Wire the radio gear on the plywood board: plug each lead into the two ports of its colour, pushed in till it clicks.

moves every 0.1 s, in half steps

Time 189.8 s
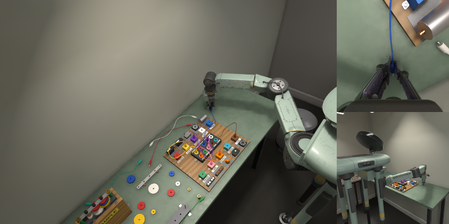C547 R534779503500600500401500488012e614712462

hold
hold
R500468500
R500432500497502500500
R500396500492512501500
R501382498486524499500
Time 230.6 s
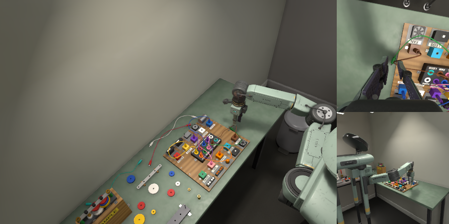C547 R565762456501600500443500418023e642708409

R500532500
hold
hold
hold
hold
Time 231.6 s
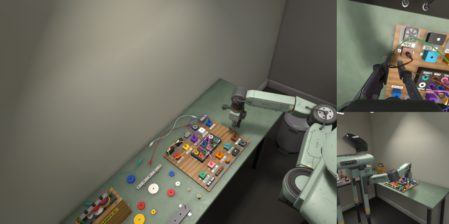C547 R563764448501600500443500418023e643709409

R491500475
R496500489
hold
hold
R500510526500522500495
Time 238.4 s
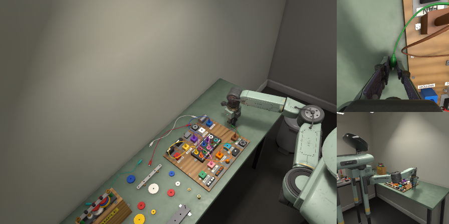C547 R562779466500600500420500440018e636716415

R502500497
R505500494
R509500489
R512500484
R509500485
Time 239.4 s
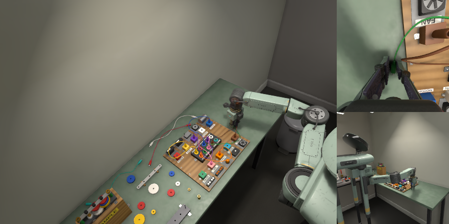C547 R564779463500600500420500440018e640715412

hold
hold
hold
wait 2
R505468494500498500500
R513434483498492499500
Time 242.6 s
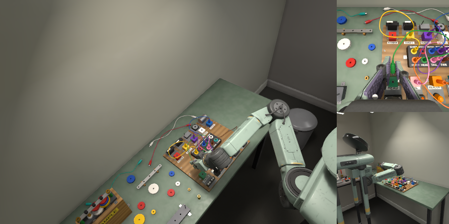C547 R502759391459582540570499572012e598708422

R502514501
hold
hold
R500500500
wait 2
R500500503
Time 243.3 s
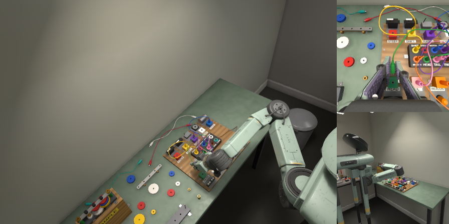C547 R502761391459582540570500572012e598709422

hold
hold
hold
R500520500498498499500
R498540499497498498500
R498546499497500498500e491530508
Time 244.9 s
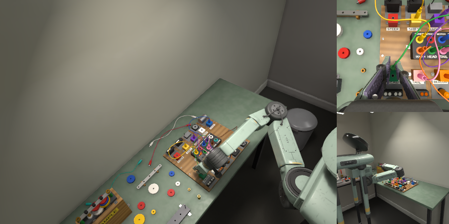C547 R505767388469590529569500572012e597713423

R502500497490500487500
R502500497
R501500498497500498500
R500496500
R499490502498500499494
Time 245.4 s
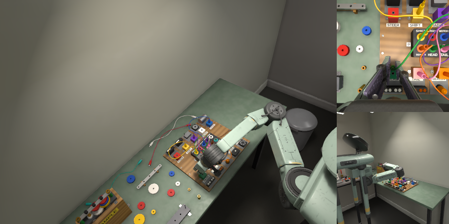C547 R505767387474593525569500572012e596713423

R502474501500500500494
R505464496500500500494
R514468488
R520484480498500499500
R514496485
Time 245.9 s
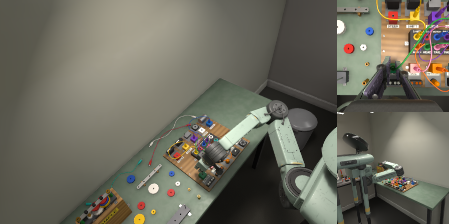C547 R507761385474594524569500572011e598710422

R505500494
hold
hold
hold
R500508500502500501500
R501516498503500502500
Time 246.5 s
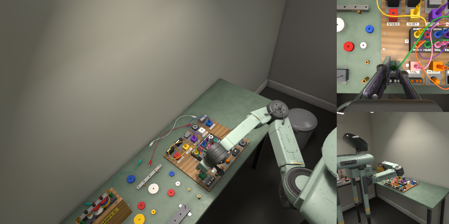C547 R508762385474593524569500572011e598710422

R503520500
R503520500
R500516500
R498512499
R500510500
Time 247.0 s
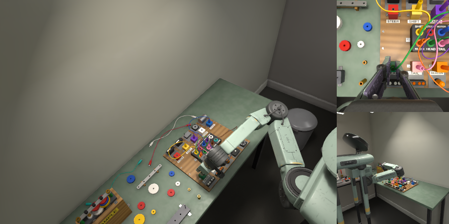C547 R508765384473593525569500572011e598711422

R500512500
R499516502
R499518502
R499518502
R498522503
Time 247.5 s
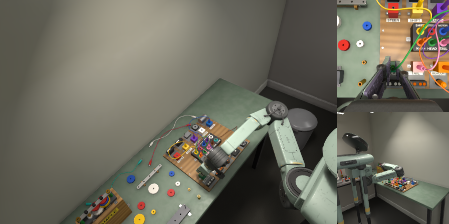C547 R508767384473593525569500572011e597712423

R498524503
R498524503
hold
R498522503
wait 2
R499512502
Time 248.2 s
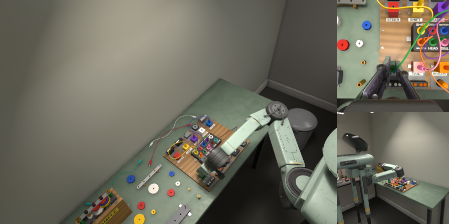C547 R508768384473593525569500572011e597712423

R500504500501502498510
R500502500501502498506
hold
hold
R502494501
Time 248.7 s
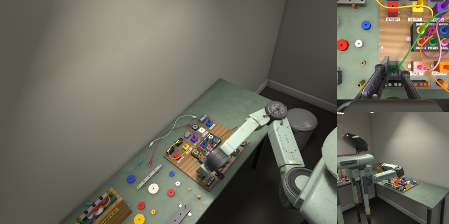C547 R508768384474593526570499572017e597712423

R500472500
R500442500497500498506
R500414500487500487500e493474492
R501398498477500477500e477472490
R501400498472500471500
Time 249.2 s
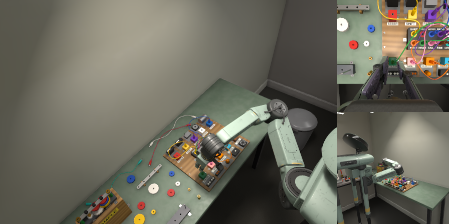C547 R509749384484597516570500572023e596707421

R502412497470500470500
R502430497476500476500
R500446497483500482500
R501472498493500489500
R500490500
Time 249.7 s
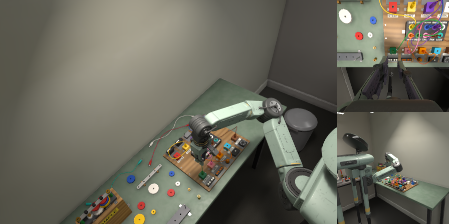C547 R509735384500600500569500572023e588701419

hold
hold
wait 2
B504502500
B513509500
B526519500
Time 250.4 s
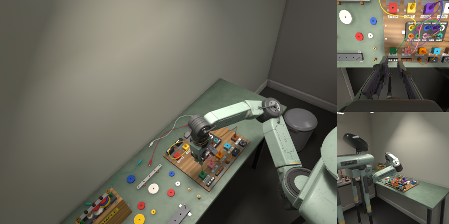C547 R508735384500600501569500572023e586701419

B538527500
B545531500
B546532500
B542529500
B531522500
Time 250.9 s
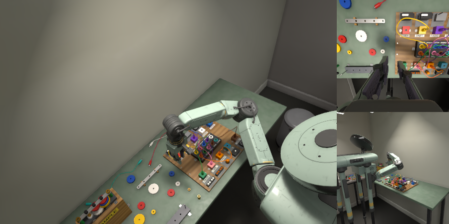C547 R481735388501600500569499572023e560701423

B518513500
hold
hold
hold
hold
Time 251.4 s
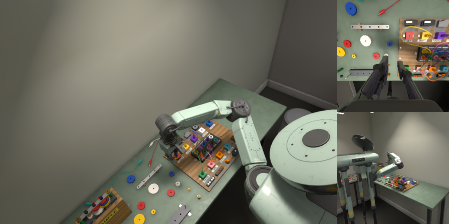C547 R476735388500600501569499572023e555701423

hold
hold
R506500532500504500500
R511500564500514500500
R516500581500542500500
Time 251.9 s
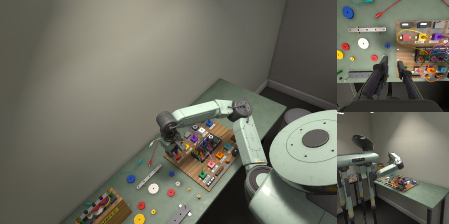C547 R477735395500600500572499569023e558702424

R514500574500572500500
R510500569500588500500
R511500567500592500500
R511500561500590500500
R512500560501592498500
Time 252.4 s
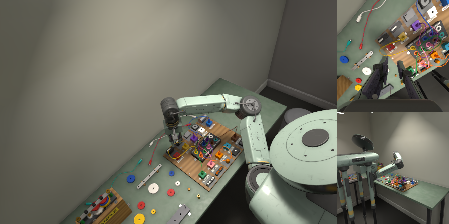C547 R480735413501600499600499503023e566698423

R510500556503590500500e522470484
R510500556502592501500e521468483
R510500553502592501500e512494497
R510500553500592500500e505506504
R508500552500590500500e506498499
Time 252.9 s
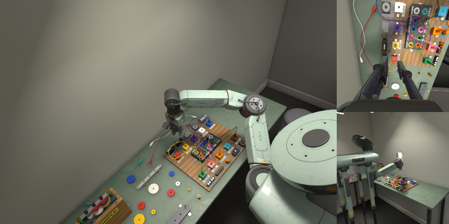C547 R482735427500600499571499430023e570694421

R509500550500592500500e505490494
R509500547500590500500e500506503
R509500550500590500500e500506503
R508500552501592498500e500494497
R509500550503590500500e498498499
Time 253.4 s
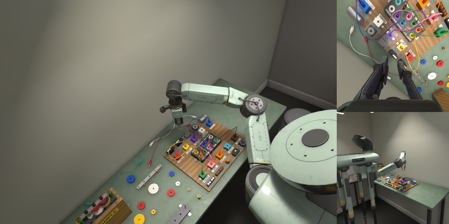C547 R485735440500600499497499400023e571694420

R509500547503590500500e496510505
R509502550500592500500
R508500549500590500500
R508500549501590498500
R508500549501592498500e491496498
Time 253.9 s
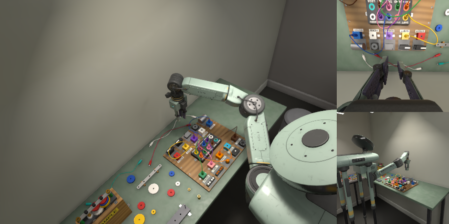C547 R487735452500600499426499433023e569693420

R508502552502592501500e489512507
R509506550502590501500e489512507
R509510550501592498500
R509516550501592498500
R509526545500590500500
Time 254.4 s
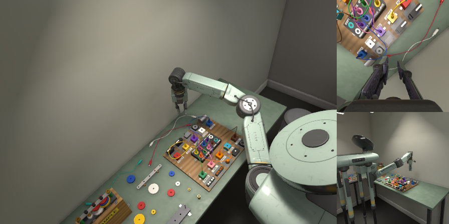C547 R489737466500600499400500509023e565695421

R506538538500590500500
R505548529501592498500
R502556517501590498500
R501562508502590501500e515530514
R502568504502592501500e518536516
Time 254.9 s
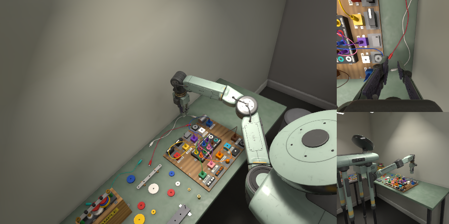C547 R490750472500600500437500578023e565699423

R500570503500588500500
R500564500500560500500
R498558499500530500500
R500536500500510500500
hold
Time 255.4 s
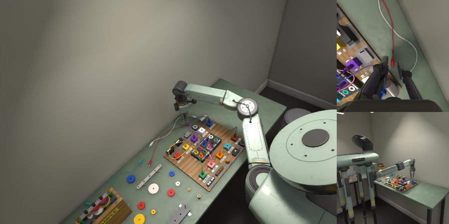C547 R490765472500600500478500598023e567704425

hold
hold
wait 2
R503500500
hold
hold
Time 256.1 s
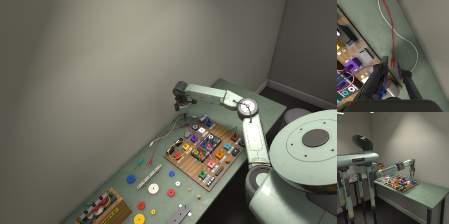C547 R491765472500600500478500598023e568704425

hold
R512532501500500500497
R523562503501500498497
R520574503
R507558501
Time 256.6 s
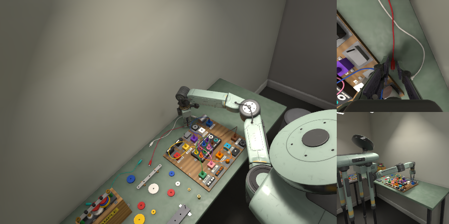C547 R494776473501600500478500597020e571708426

R500534500
hold
hold
R500500500502500501489
hold
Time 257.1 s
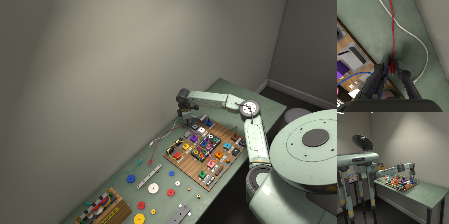C547 R494779473500600501478499598020e571710427

hold
hold
hold
hold
hold
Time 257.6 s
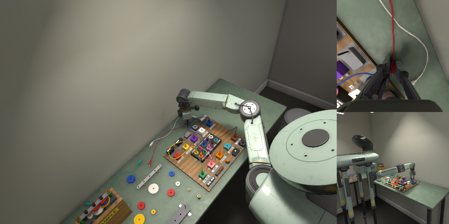C547 R494779473500600501478499598012e571710427

hold
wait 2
R500466500
R500430500499498502500
R500392500498494506500
R500378500495490509500
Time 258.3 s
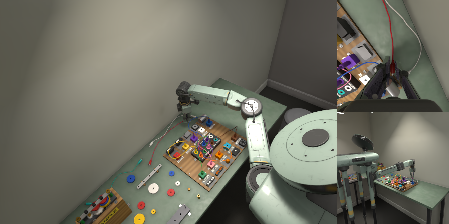C547 R494764473498600500475500597012e572705425

R496370499496488512500
R488370493495488514500
R464390472496486515500
R435418450495484514500
R410452430493484515500e464508505
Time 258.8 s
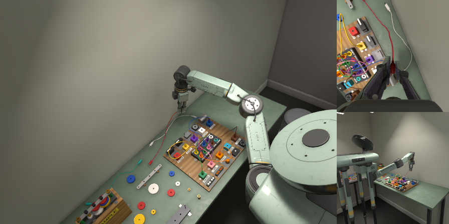C547 R485736466486599495463500593012e569695421

R399480422493484515500e462528513
R397500418492484517500e462530513
R395500416492484517500
R395500416491484515500
R393498412491482515500
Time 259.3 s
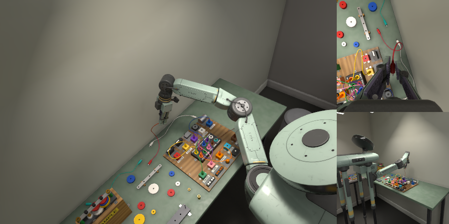C547 R458735444474595485450500587012e557700423

R397500410489482517500
R414500408489484517500
R466500403491484515500
R528498402491484515500
R580498413489484514500e604530520
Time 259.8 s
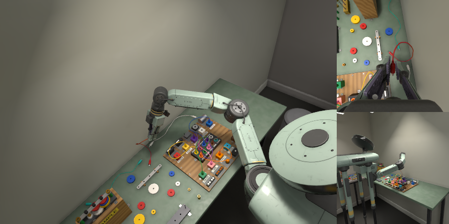C547 R449734420465589473438500578012e554704424

R602506430487486513500e620534515
R602538443489486511500e621540507
R590568453490486510500
R559594470488486509500
R528602486489488507500
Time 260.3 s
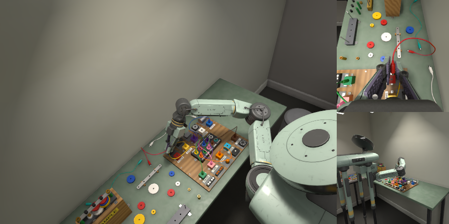C547 R469749408460583460429500571012e581716427

R508590496
R503568500
R503536500
R502514501500500500500
hold
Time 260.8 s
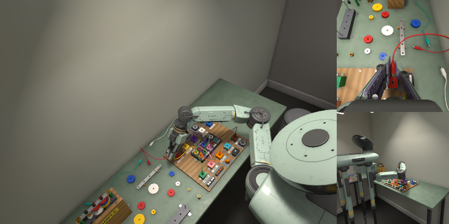C547 R469761407460582458428500569012e583725428

hold
hold
R500522500502500497500
R500542500504500495500
R500548500504500495500
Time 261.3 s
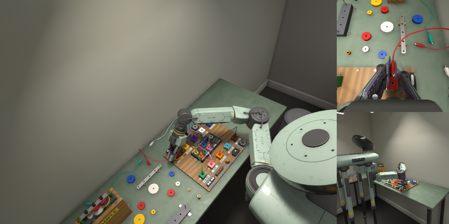C547 R469766407462583460428501569012e583726428

R502538501504500498500
R505520504504500498500
R508504506
R508492509502500497500
R508488509504500495500
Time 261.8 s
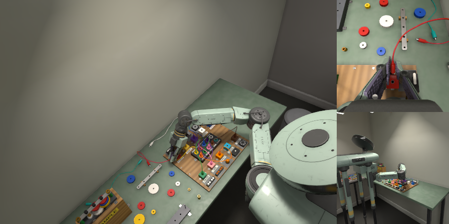C547 R470769409463585462428500569012e583726428

R510488510509500492500
R510492510510500490500
R508494509513500487500e486472499
R507496508513500487500
R504498505513500487500
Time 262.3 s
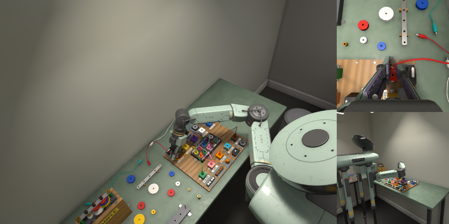C547 R472767411472591470428500569012e581720427

R504498505511500489500
R502498504508500493500
hold
R500496500
R500490497500500500494
